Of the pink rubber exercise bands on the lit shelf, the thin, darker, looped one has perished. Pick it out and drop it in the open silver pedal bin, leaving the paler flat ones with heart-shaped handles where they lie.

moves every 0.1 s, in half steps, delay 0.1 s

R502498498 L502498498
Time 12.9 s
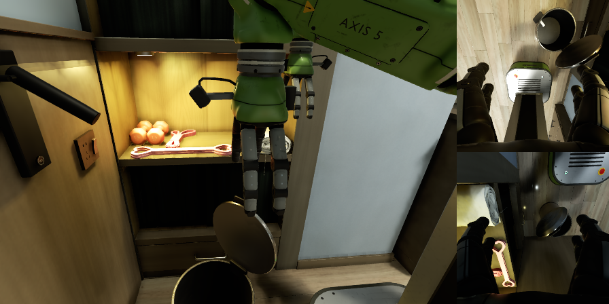C524 R549534416500600500510500400126t518426647i518574647m482574647r482426647e609494372 L511542326500600500490500600126t518574647i518426647m482426647r482574647e579497294

R494500503504496501500t500506500i500494500m500494500r500506500
R483506510508488499500t500512500i500489500m500489500r500511500
R472510517512480498500t500511500i500489500m500489500r500511500
R463510521517476496500t500509499i500489499m500489499r500511499
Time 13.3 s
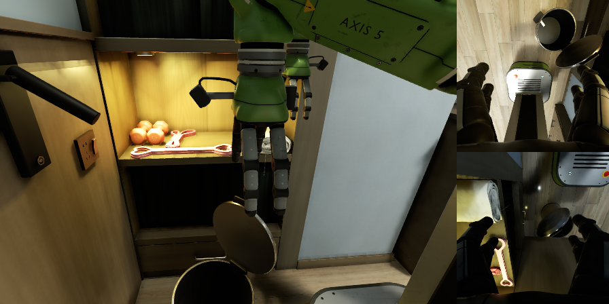C524 R546536418501600505518505402111t518437647i518564647m482564647r482436647e607495374 L511541326500600500490500600126t518574647i518426647m482426647r482574647e579497294

R457512523519472496500t500506500i500496500m500496500r500504500
R453512524521470497500t500505500i500496500m500496500r500504500
R452514526521470497500t500498501i500494501m500494501r500506501
R452514526521470495500t500509502i500476500m500476500r500524500
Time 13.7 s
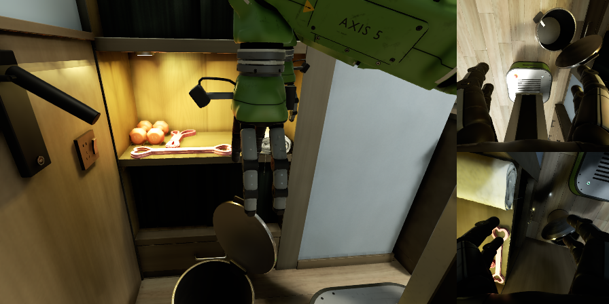C524 R535539424502598520539517409099t518442647i518557647m482557647r482443647e601497378 L511541326500600500490500600126t518574647i518426647m482426647r482574647e579497294

R452514526521468495500t500501500i500499500m500499500r500501500
R450514528519468496500t500508500i500492500m500492500r500508500
R450514528519468496500t500497498i500511499m500511499r500489499
R450514528521468495500t500498499
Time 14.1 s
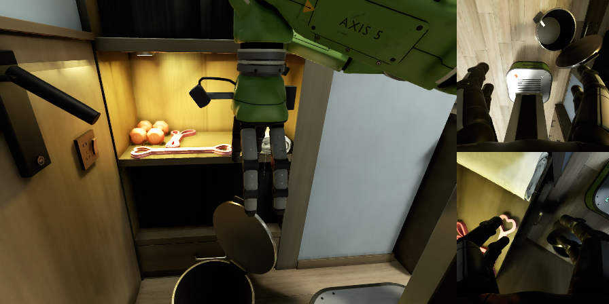C524 R523543431500594535562528426088t518446647i518550647m482550647r482450647e594498381 L511541326500600500490500600126t518574647i518426647m482426647r482574647e579497294

R450514528521468495500
R450514530519468494500
R450516530519468494500
R450516530521470495500
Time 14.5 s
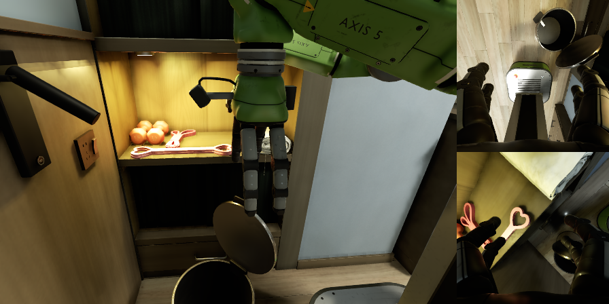C524 R513546437496589546577532444095t518444647i518555647m482555647r482445647e587499383 L511541326500600500490500600126t518574647i518426647m482426647r482574647e579497294

R450516528521470495500
R448516530521468495500
R448516532521468493500
R448516532521468493500
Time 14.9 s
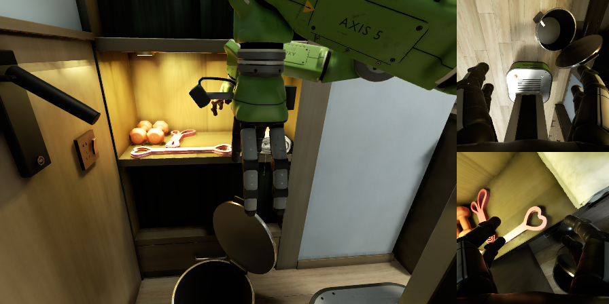C524 R501550444489581557588534468095t518444647i518555647m482555647r482445647e581499384 L511541326500600500490500600126t518574647i518426647m482426647r482574647e579497294

R448516532521468495500
R448516532521470495500
R448516532521470495500
R448516532521470495500
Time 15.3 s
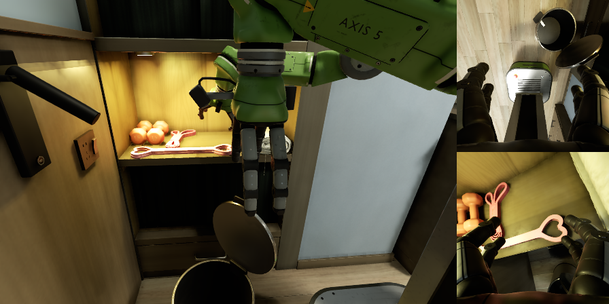C524 R488553452480573565595532494095t518444647i518555647m482555647r482445647e574498387 L511541326500600500490500600126t518574647i518426647m482426647r482574647e579497294

R450516530519472494500
R454514528519474494500
R463512523517476496500
R471508518514482498500
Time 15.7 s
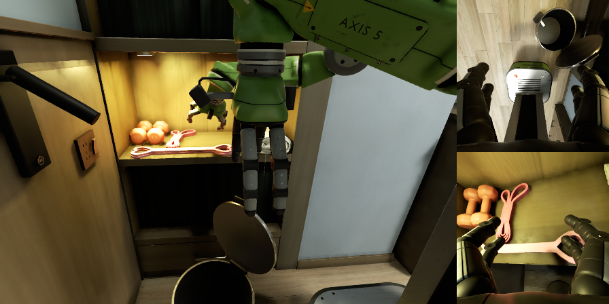C524 R477557458469564570595526518095t518444647i518555647m482555647r482445647e567496389 L511541326500600500490500600126t518574647i518426647m482426647r482574647e579497294

R482504512508488499500
R493500505
hold
R502496500502500500500
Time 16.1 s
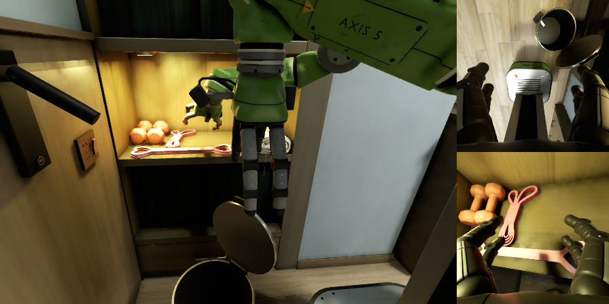C524 R475558459467563571594525522095t518444647i518555647m482555647r482445647e565495390 L511541326500600500490500600126t518574647i518426647m482426647r482574647e579497294

hold
hold
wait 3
R504494499
hold
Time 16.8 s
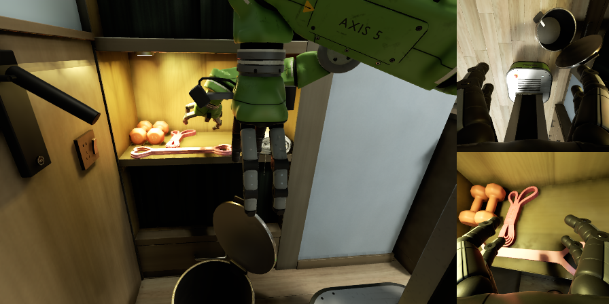C524 R475557460467562571594525522095t518444647i518555647m482555647r482445647e565495390 L511541326500600500490500600126t518574647i518426647m482426647r482574647e579497294

hold
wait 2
L502500498
L502504498
R502496498e502508500 L502506498e498508500
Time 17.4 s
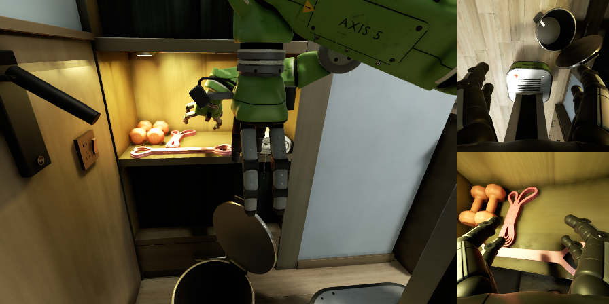C524 R475557460467562571594525522095t518444647i518555647m482555647r482445647e566496390 L511542326500600500490500600126t518574647i518426647m482426647r482574647e579498294

Re502514498 L502508498e498512502
L502510498e498514500
R502496498e502514498 L502514498e498514500
Re502516498 L500516498e498516500
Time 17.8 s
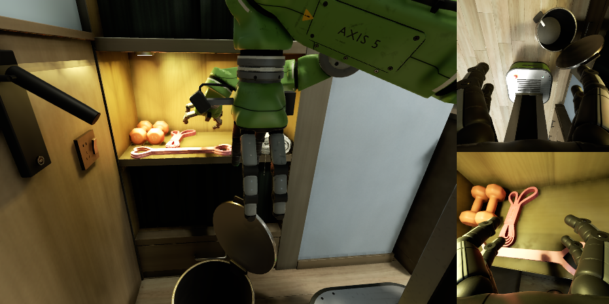C524 R475557460467562571594525522095t518444647i518555647m482555647r482445647e567499390 L511544326500600500490500600126t518574647i518426647m482426647r482574647e579501294

Re502520498 L500518498e498520500
Re502522498 L502522498e498524500
Re502524498 L502524498e498526500
Re502526500 L502526500e498526500
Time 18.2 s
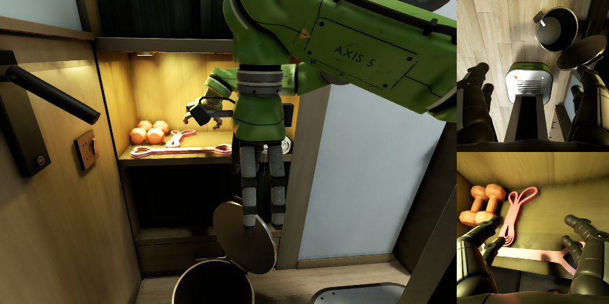C524 R475557460467562571594525522095t518444647i518555647m482555647r482445647e568504390 L511549326500600500490500600126t518574647i518426647m482426647r482574647e579505294

Re502528500 L502528500e498530500
Re502530500 L502532498e498532500
Re500532500 L502532498e498534500
Re500532500 L502534498e498536500
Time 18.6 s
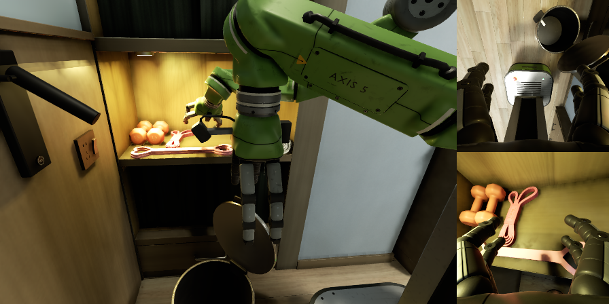C524 R475557460467562571594525522095t518444647i518555647m482555647r482445647e569510389 L511556326500600500490500600126t518574647i518426647m482426647r482574647e579512294

Re500532500 L502536498e498536500
Re498532500 L502538498e500536500
Re498530502 L502540498e500536500
Re496530501 L502542498e500536500
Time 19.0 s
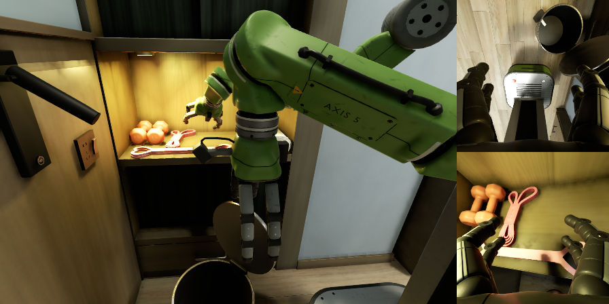C524 R475557460467562571594525522095t518444647i518555647m482555647r482445647e569517389 L511565326500600500490500600126t518574647i518426647m482426647r482574647e579520294

Re496530501 L500540498e500536500
Re496530501 L502538498e500536500
Re496528501 L502534498e500536500
Re494528501 L502534498e500536500
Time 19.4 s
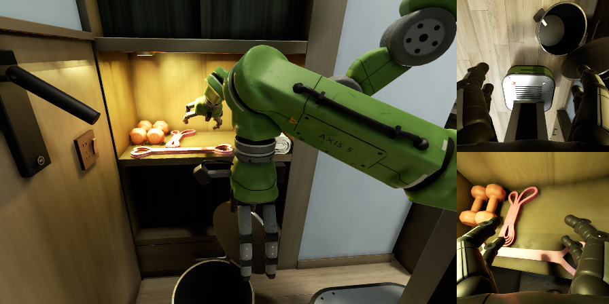C524 R475557460467562571594525522095t518444647i518555647m482555647r482445647e569524389 L511573326500600500490500600126t518574647i518426647m482426647r482574647e579528294

Re494528501 L502532498e498534500
Re494528503 L502532500e498532500
Re494526503 L500532500e498532500
Re494526503 L500532498e498532500
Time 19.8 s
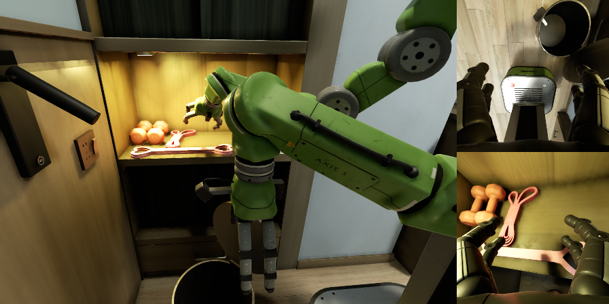C524 R475557460467562571594525522095t518444647i518555647m482555647r482445647e568530389 L511580326500600500490500600126t518574647i518426647m482426647r482574647e579535294

Re494526503 L502530498e500532500
Re492524503 L502528498e500532500
Re492524503 L502530498e498532500
Re492524503 L500532498e498532500
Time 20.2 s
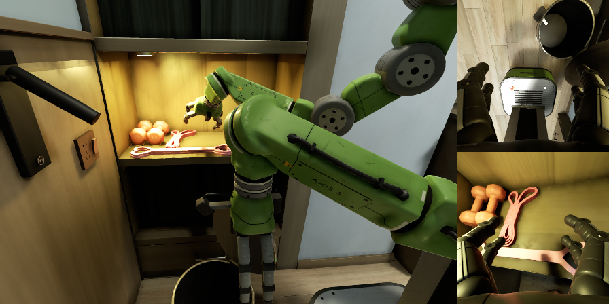C524 R475557460467562571594525522095t518444647i518555647m482555647r482445647e567535390 L511587326500600500490500600126t518574647i518426647m482426647r482574647e579542294

Re492522503 L500530500e498532500
Re492522503 L502530500e498532500
Re492524503 L502530500e500532500
Re490524503 L502532498e500532500
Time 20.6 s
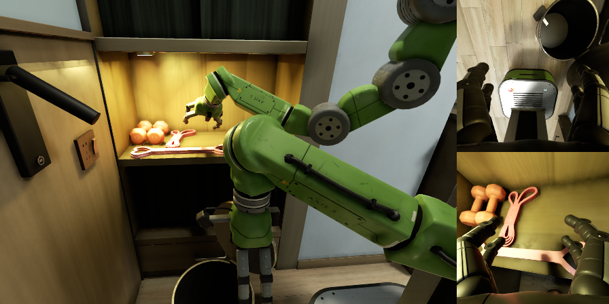C524 R475557460467562571594525522095t518444647i518555647m482555647r482445647e565541390 L511594326500600500490500600126t518574647i518426647m482426647r482574647e579549294

Re490522503 L502532498e500532500
Re490520503 L502530498e500532500
Re490520503 L500530498e498530500
Re489520505 L500530498e498530500
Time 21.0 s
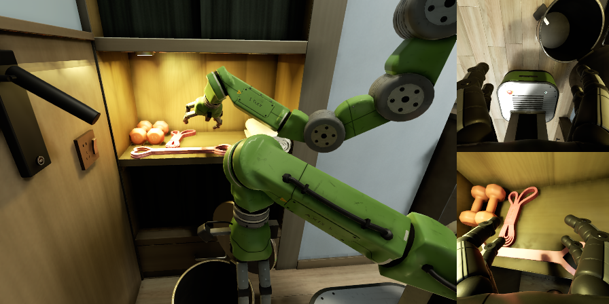C524 R475557460467562571594525522095t518444647i518555647m482555647r482445647e564545391 L511601326500600500490500600126t518574647i518426647m482426647r482574647e579556294

Re489520505 L502528498e498530500
Re489520505 L502528500e500530500
Re489518505 L502528500e500530500
Re489518505 L502530498e498530500
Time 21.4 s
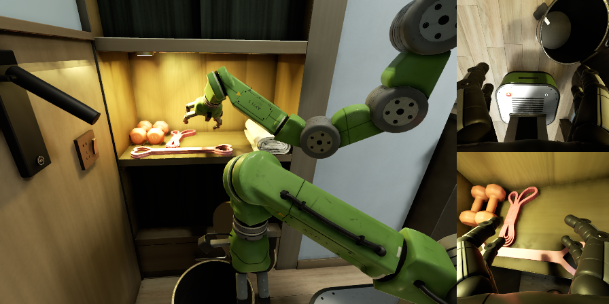C524 R475557460467562571594525522095t518444647i518555647m482555647r482445647e562550392 L511607326500600500490500600126t518574647i518426647m482426647r482574647e579563294

Re489518505 L500530498e500530500
Re489518505 L500530498e498530500
Re489518505 L502528500e500530500
Re489518505 L502528498e500530500
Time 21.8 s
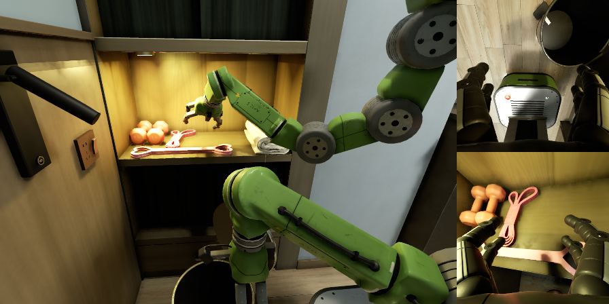C524 R475557460467562571594525522095t518444647i518555647m482555647r482445647e560554392 L511614326500600500490500600126t518574647i518426647m482426647r482574647e579569294

Re489518505 L502528498e500530500
Re489516505 L502528498e498530500
Re487516504 L500528500e498530502
Re487518504 L500526500e498530502
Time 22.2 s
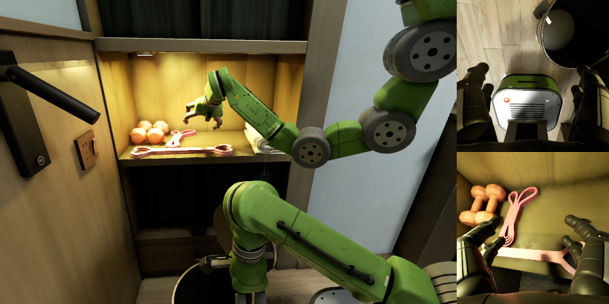C524 R475557460467562571594525522095t518444647i518555647m482555647r482445647e558558393 L511621326500600500490500600126t518574647i518426647m482426647r482574647e579576294

Re489516505 L502522498e498530502
Re487516504 L502520498e498528502
Re490512503 L500518498e498524502
Re494508503 L500514500e498518502
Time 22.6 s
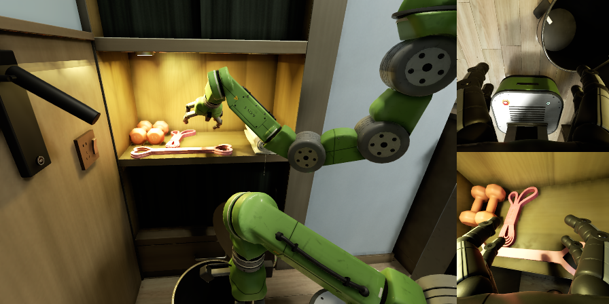C524 R475557460467562571594525522095t518444647i518555647m482555647r482445647e556561394 L511625326500600500490500600126t518574647i518426647m482426647r482574647e579582294

R502500498e496506501 L500512500e500512500
Re496506501 L502510498e500510500
Re496504501 L502508498e500508500
hold
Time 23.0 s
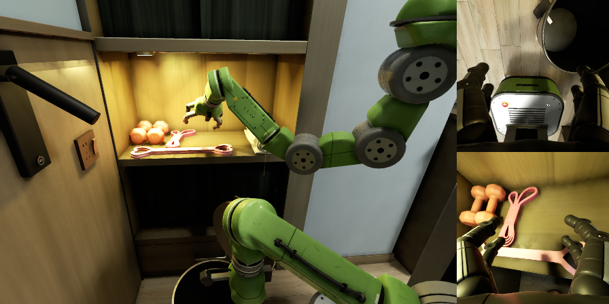C524 R475557460467562571594525522095t518444647i518555647m482555647r482445647e555562394 L511628326500600500490500600126t518574647i518426647m482426647r482574647e579584294

hold
Re500500500 Le498500502
hold
hold
hold
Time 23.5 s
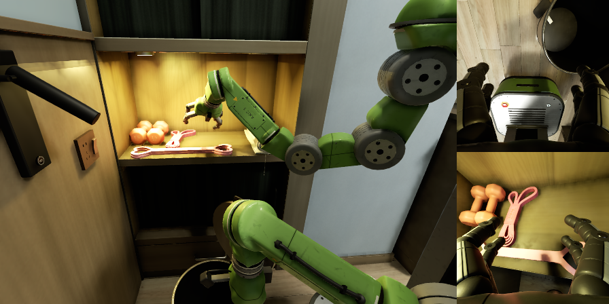C524 R475557460467562571594525522095t518444647i518555647m482555647r482445647e555562394 L511628326500600500490500600126t518574647i518426647m482426647r482574647e579584294

R483504510502496498500
R465510522507494495500
R452514530511492491500
R443516533511490489500
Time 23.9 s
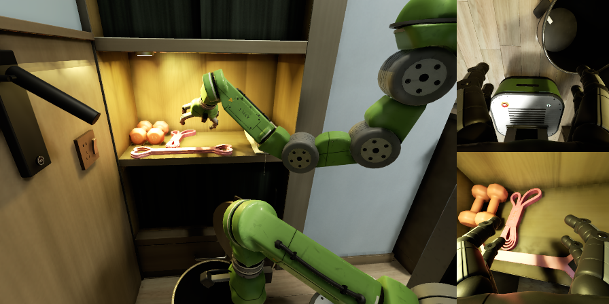C524 R469559464467561572594520526095t518444647i518555647m482555647r482445647e551561396 L511628326500600500490500600126t518574647i518426647m482426647r482574647e579584294

R437518534513488490500
R437518536513486490500
R441518535513488492500
R450514530511490493500
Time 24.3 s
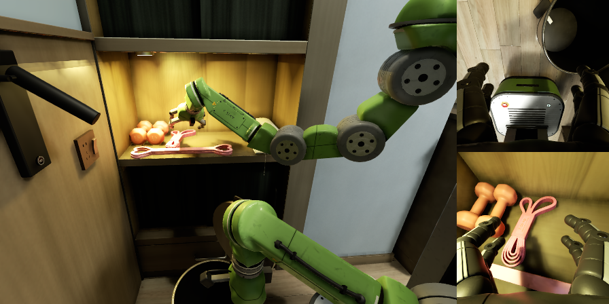C524 R455563472466557575593509535095t518444647i518555647m482555647r482445647e543556399 L511628326500600500490500600126t518574647i518426647m482426647r482574647e579584294

R459510523509492495500
R469506518507492495500
R485504510
R496500503502498500500
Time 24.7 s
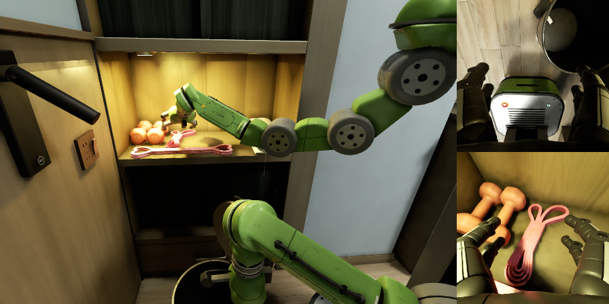C524 R448566476465555576592504540095t518444647i518555647m482555647r482445647e539552401 L511628326500600500490500600126t518574647i518426647m482426647r482574647e579584294

hold
hold
R506500515494502497500t500499500i500502500m500502500r500498500
R508504533486506496500t500497500i500503500m500503500r500497500
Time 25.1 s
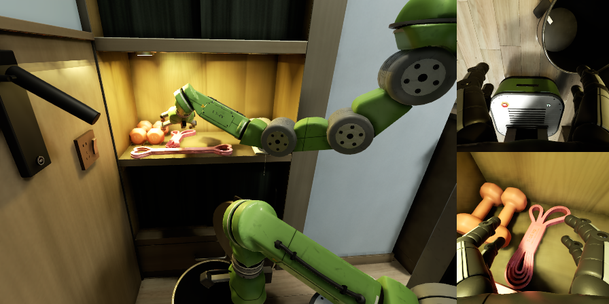C524 R448566477466556575592504539096t518444647i518556647m482556647r482444647e539551402 L511628326500600500490500600126t518574647i518426647m482426647r482574647e579584294

R509510543483508494500
R509518543481506493500
R510528536485506494500
R509534525488504496500
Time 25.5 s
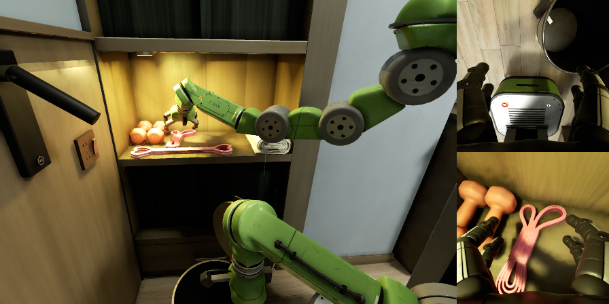C524 R449571486473567569594504534101t518442647i518558647m482558647r482442647e535543409 L511628326500600500490500600126t518574647i518426647m482426647r482574647e579584294

R506536515492502497500
R503532508
R502526502
R502520498
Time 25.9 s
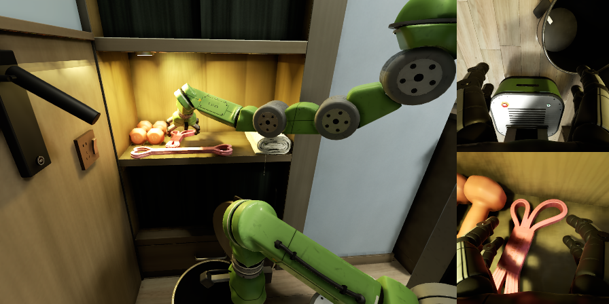C524 R450578489474569567595503533101t518442647i518558647m482558647r482442647e535542411 L511628326500600500490500600126t518574647i518426647m482426647r482574647e579584294

hold
R502502498
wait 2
Rt500505500i500497500m500497500r500503500
Rt500511500i500492500m500492500r500508500
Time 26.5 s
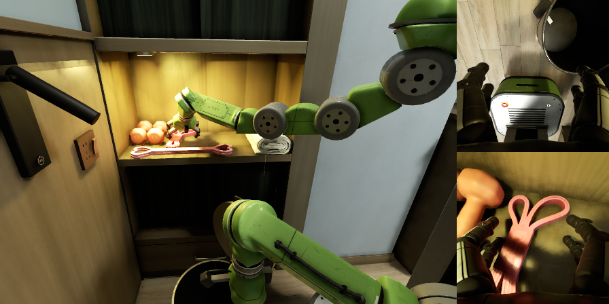C524 R450580489474569567594503533099t518442647i518558647m482558647r482442647e535543411 L511628326500600500490500600126t518574647i518426647m482426647r482574647e579584294

Rt500513500i500488500m500488500r500512500
Ri500488500m500488500r500512500
Ri500488500m500488500r500512500
Rt500502500i500488500m500488500r500512500
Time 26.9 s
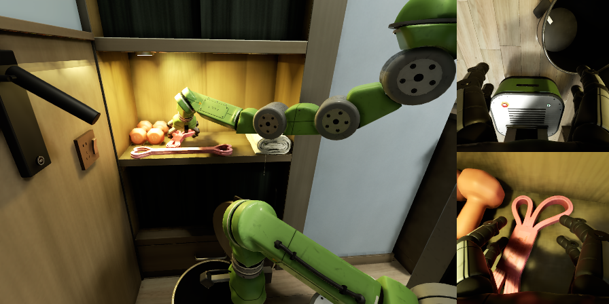C524 R450580488474569567594503533072t518455647i518543647m482543647r482454647e535543411 L511628326500600500490500600126t518574647i518426647m482426647r482574647e579584294

Rt500504500i500488500m500488500r500512500
Rt500506500i500488500m500488500r500512500
Rt500508500i500488500m500488500r500512500
Rt500511500i500488500m500488500r500512500
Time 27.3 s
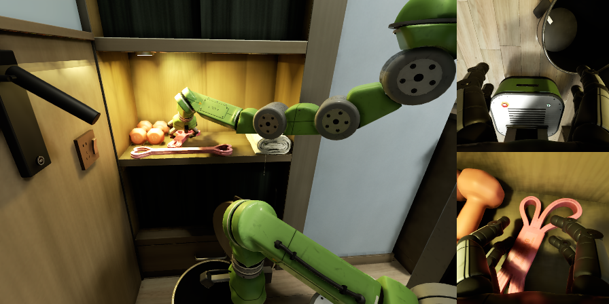C524 R450580488474569567594503533054t518461647i518530647m482530647r482465647e535543411 L511628326500600500490500600126t518574647i518426647m482426647r482574647e579584294

Rt500512500i500489500m500489500r500512500
Rt500512500i500495500m500494500r500505500
Rt500512500i500496500m500499499r500500499
Rt500504499i500493498m500489497r500510498
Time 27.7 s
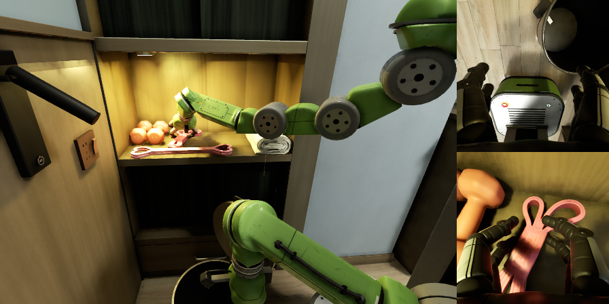C524 R450580488474569567594503533030t518476647i518521647m482528648r482466648e535543411 L511628326500600500490500600126t518574647i518426647m482426647r482574647e579584294

Rt500511496i500479493m500474492r500527493
Rt500503500i500499500m500497499r500501499
Rt500511497i500490496m500483494r500517495
Rt500497502i500510503m500498499r500501499
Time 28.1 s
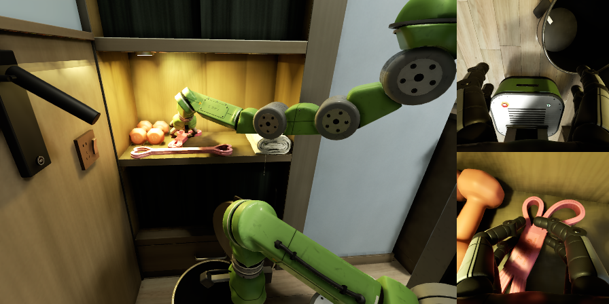C524 R450580488474569567595503533012t518483645i518511644m482526647r482467647e535543411 L511628326500600500490500600126t518574647i518426647m482426647r482574647e579584294

Rt500504499i500493498m500486496r500514497
Rt500512495i500481491m500471489r500529491
Rt500504499i500495499m500489497r500511498
Rt500510496i500488495m500475491r500525493
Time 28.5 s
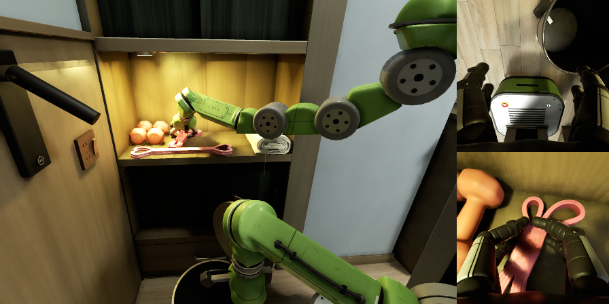C524 R450580489474569567595503533000t518490643i518502641m482526647r482469646e535543411 L511628326500600500490500600126t518574647i518426647m482426647r482574647e579584294

Rt500499501i500502502m500489497r500510498
Rt500506498i500492497m500478493r500521495
Rt500490503i500516505m500493500r500513500
Rt500491503m500491500r500516501
R502496498m500489499r500518500
